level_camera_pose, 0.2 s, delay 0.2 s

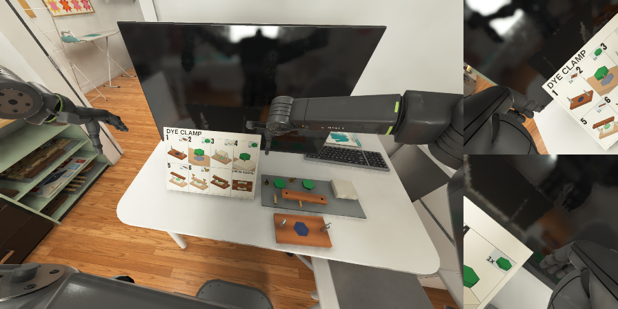R 132 381 430, 0 100 0, 20 0 98, 81, tips 12 -17 100, 18 86 105, 3 88 105, -11 89 102, -23 82 89. L -334 281 332, 0 100 0, -17 0 -99, 81, tips 13 10 103, 18 -89 104, 3 -90 105, -11 -90 102, -24 -88 86. Base. Camera 663, 0 72 70, 100 0 0
R533595358500600500520500598081t500500500i500500500m500500500r500500500l500500500 L417570333500600500483500401081t500500500i500500500m500500500r500500500l500500500 B500500500

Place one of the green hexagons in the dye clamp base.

R548621358500600499524501597070t500514504i500493500m500491500r500491501l500498501 L416570333
